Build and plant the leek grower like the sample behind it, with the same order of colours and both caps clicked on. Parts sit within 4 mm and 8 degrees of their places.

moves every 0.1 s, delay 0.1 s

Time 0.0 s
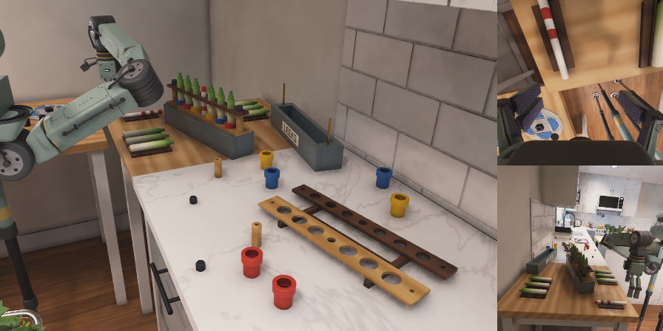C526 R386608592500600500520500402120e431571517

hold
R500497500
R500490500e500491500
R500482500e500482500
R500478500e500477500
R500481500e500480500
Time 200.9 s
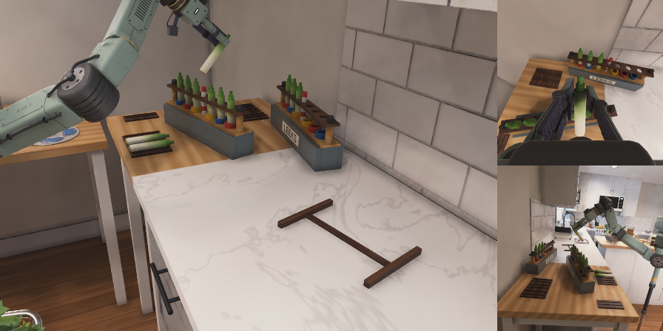C526 R483548553565565540552500415021e419562461

R553499489509498485500e505522484
R552504490509498486500e505523487
R551506490509498486500
R551510490510498486500
R550513490510498486500
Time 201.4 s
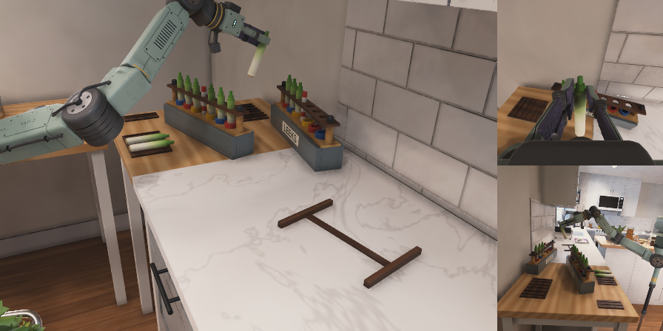C526 R511548548576540551556499417021e422574455

R548517489510498487500
R546521490510497487500
R539524491509498488500
R531526492508499489500e502523498
R520523495506499491500e500514495
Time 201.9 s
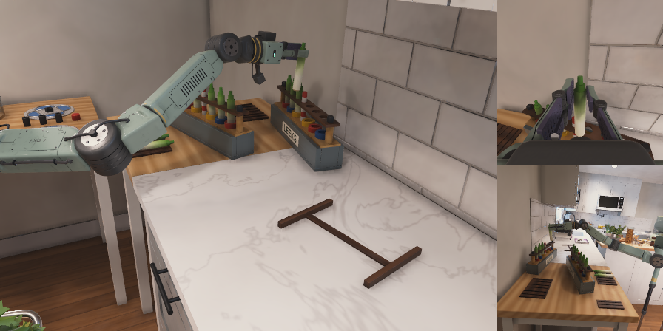C526 R536557542580512558559500419021e425591455

R511520496505499494500e500509494
R504512499
hold
hold
R500500501500500500500
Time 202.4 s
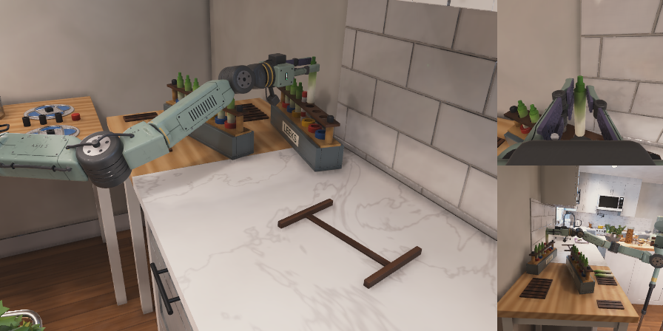C526 R542565540580500560560500420021e425595453

hold
R500502500
R499504500e499500497
R499507500e499497495
R499508500e498500495
R500511499e498502495
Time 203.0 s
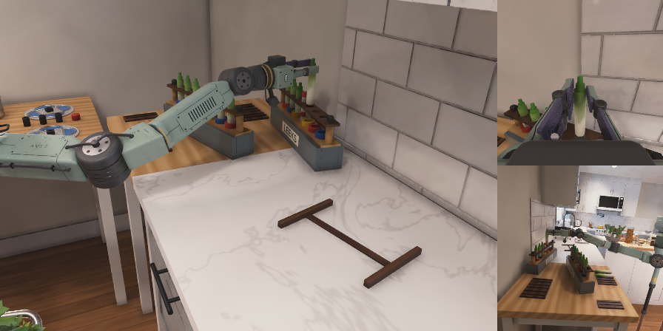C526 R542566540580500560560500420021e424595452

R501517499e499502495
R500519500e500502493
R500525500e498507494
R500527501
R501527500
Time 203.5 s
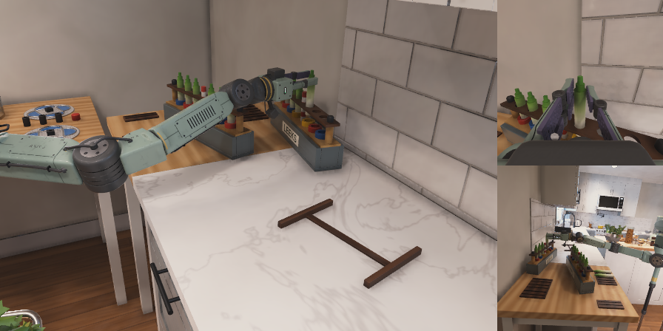C526 R542575540580500560560500420021e424597449

R500523500
R500518500
R500513500
R500507500
R500503500
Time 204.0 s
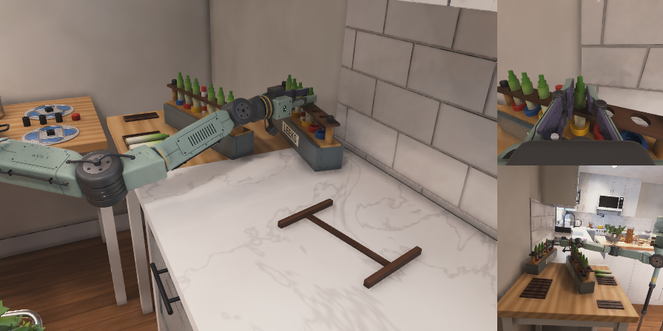C526 R542587540580500560560500420021e423605449

hold
R500500500
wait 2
R500500500500500500510
hold
R500499500
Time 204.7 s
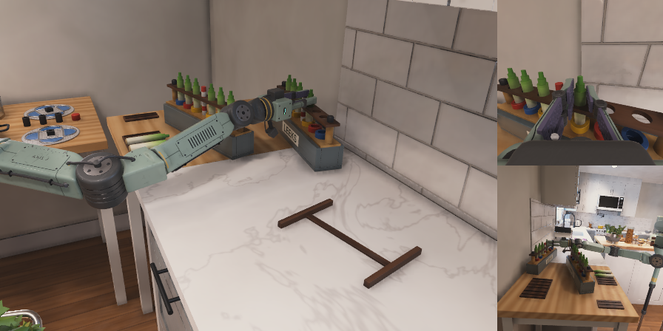C526 R542588540580500560560500420022e423606449

hold
hold
hold
hold
R491499493
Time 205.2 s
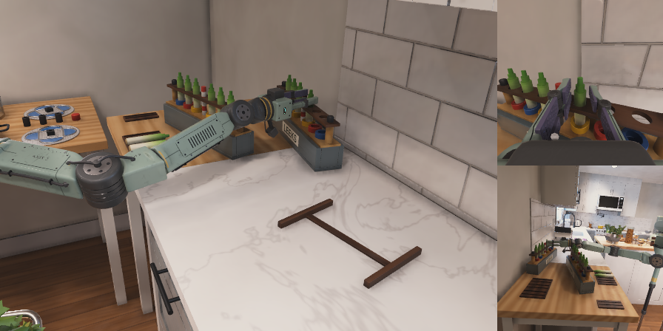C526 R542587540580500560560500420031e423605449

R480495486500500501500
R470483482496501506500
R464471485492501511509
R459465491489502514500
R456466497488502516500
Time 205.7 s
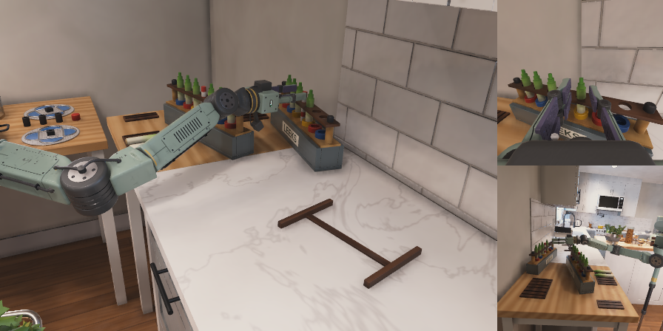C526 R531581534581509559559501419032e419601437

R453470503488502516500
R451473506489502516500
R449478509489502517500
R446483512489502517500
R444489514489502517500
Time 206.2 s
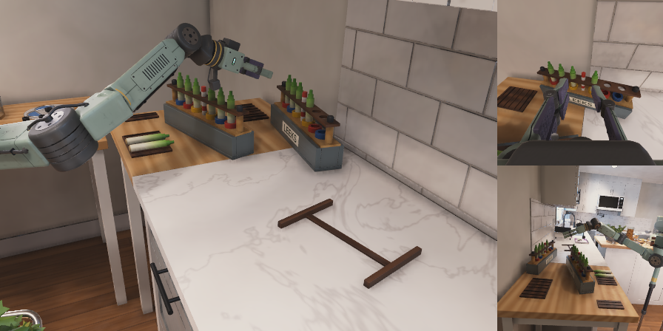C526 R506565535575543550555500416040e414573434

R443495515489502517500e500476520
R444501515489502517500e508490526
R444507516489502518500e509494528
R446512515490503518500e505489527
R447517515490503517500
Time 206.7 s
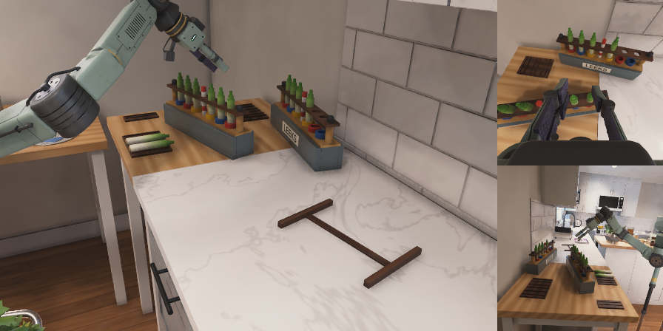C526 R476564542560572536552500414040e414562444

R449524514490502517500
R451530513490502518500
R456535511490503518500
R460539510490503517500
R464544508491503518500
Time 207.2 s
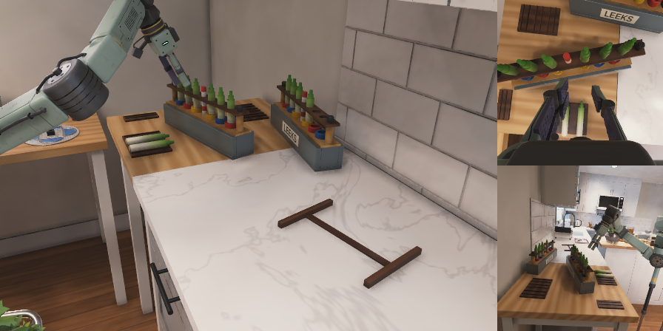C526 R450577549536592519547500412040e416558455

R469547506492503518500e508512515
R476545504493502516500e507512512
R482538503494502513500e508515511
R488531502495502511500e508516510
R494524501496501508500e506514507
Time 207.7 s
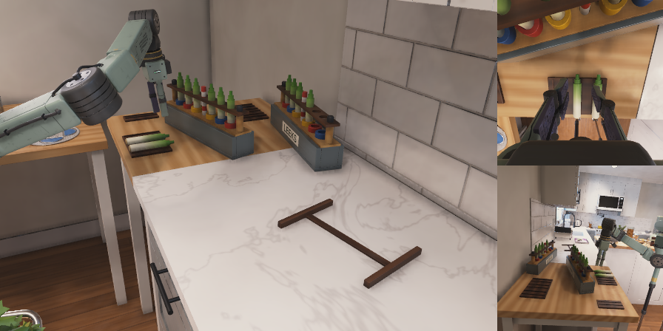C526 R435601552508600504542500409040e420564463

R498513500498500504500e503507503
R499504500
hold
hold
R500509500500500501500
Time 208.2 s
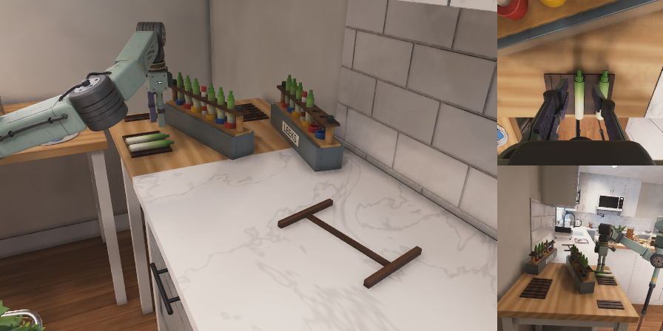C526 R433607552501600500542500409040e422568465

R499519500500500501494
R499523500
R499520500500500500488
R499516500
R500511500
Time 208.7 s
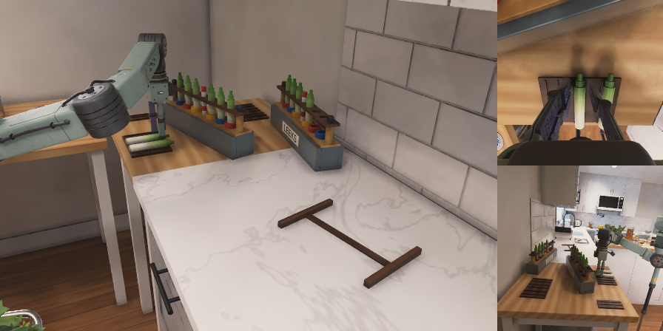C526 R433616552500600500542500409029e423572464

R500506500
hold
R500500500
R500499500500500500491
R500500500
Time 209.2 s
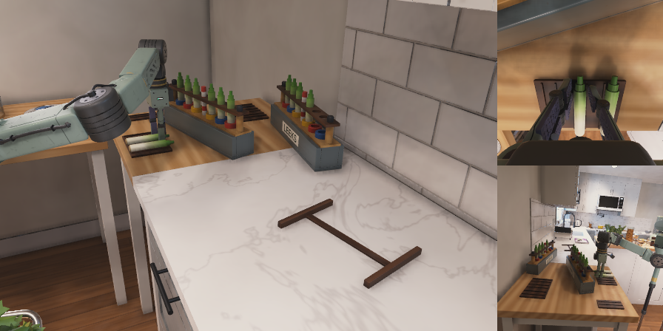C526 R433619552500600500542500409028e423573464

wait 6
R500501500
hold
hold
R500493500
R500483500
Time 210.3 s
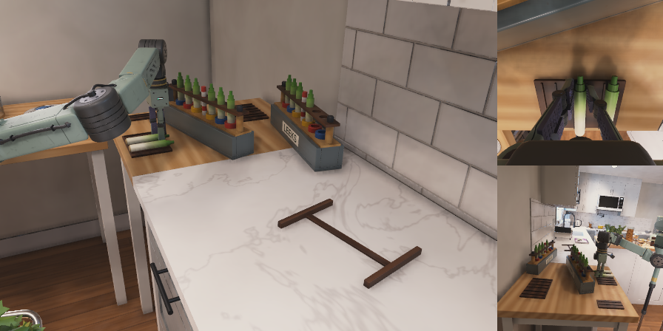C526 R433619552500600500542500409021e423573464

R503470500501500498500
R508460499502499496500
R514453497504498493500
R520450496505497489500
R524450495506496487500
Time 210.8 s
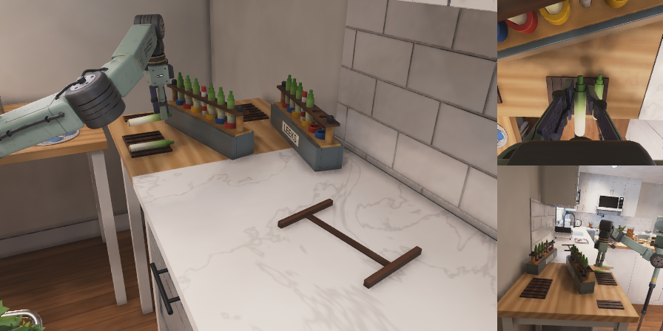C526 R437599551507600504544501410021e421566463

R527450495506496487500
R531453494507497487500
R534455493507497487500
R537457491507497487500
R538461490508498487500
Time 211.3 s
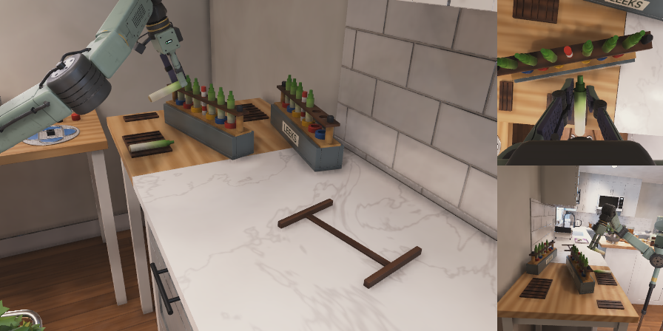C526 R455571547532593519550500413021e415555458

R541464490508498486500e498502490
R544467489508498485500e503510493
R548471488508498485500e503511491
R549476487509498486500
R550479486509499485500
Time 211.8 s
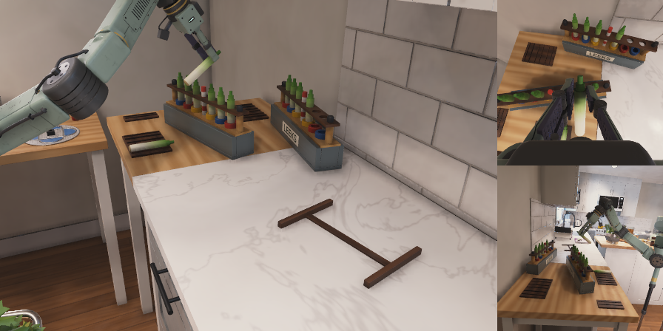C526 R477555542551580532553500415021e415557454

R551483486510499485500
R553487486510499484500
R554492486510500484500
R555496487510500484500
R555499488511500484500
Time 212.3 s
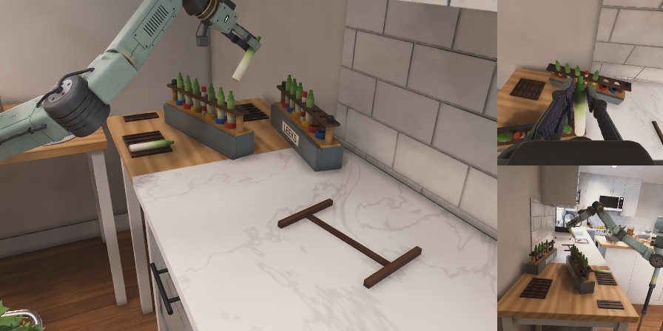C526 R505548534569556545554500416021e417564449

R555504488511501483500
R554509489511501483500
R552516492511501483500
R549522496511501483500
R540528499510500485500
